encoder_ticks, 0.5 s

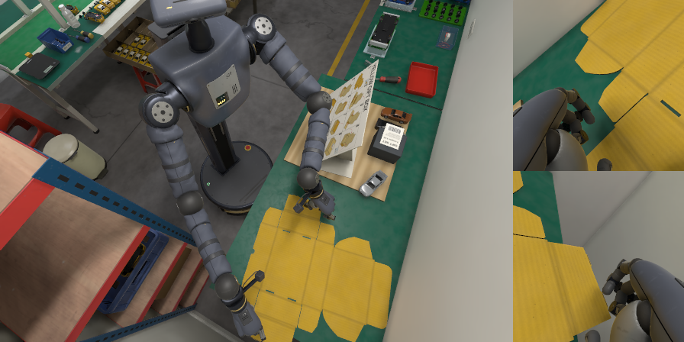R joints 36 23 5 59 13 -53 1, 695 -467 837, 14 -6 -99, 95 -28 15, 30, tips 16 16 107, 16 78 107, 6 43 75, -10 40 66, -22 39 59. L joints 61 6 -76 72 30 -80 80, 611 -28 852, -9 -9 -99, -96 -25 11, 29, tips 16 -16 107, 16 -78 108, 6 -43 74, -10 -40 66, -22 -40 60. Torso joints 721. Base. Camera 648 -331 1815, -32 26 -91, 72 70 -6
2461,2305,2102,2721,2202,1450,2060,30,16,16,107,16,78,107,6,43,75,-10,40,66,-22,39,59,2742,2121,1186,2863,2391,1137,2956,29,16,-16,107,16,-78,108,6,-43,74,-10,-40,66,-22,-40,60,721,0,0,2048

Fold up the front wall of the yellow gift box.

2469,2324,2108,2666,2275,1502,1987,30,16,16,107,15,78,107,6,43,75,-10,40,66,-21,39,60,2717,2121,1185,2838,2375,1166,2965,29,16,-16,107,16,-77,108,6,-43,75,-10,-40,67,-21,-40,60,721,0,0,2048
